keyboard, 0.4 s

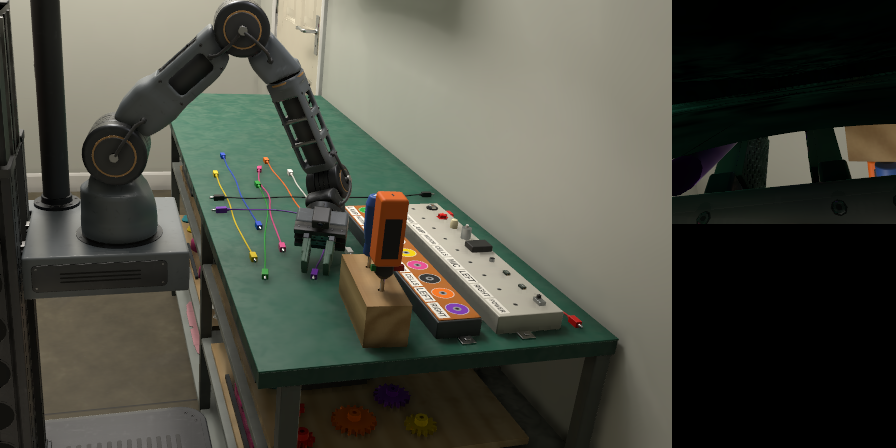R 7 552 1227, -8 53 -85, 100 1 -9, 28. Base. Camera 576, 3 36 93, 100 -8 0

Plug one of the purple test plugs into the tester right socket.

> a3 r20 w5
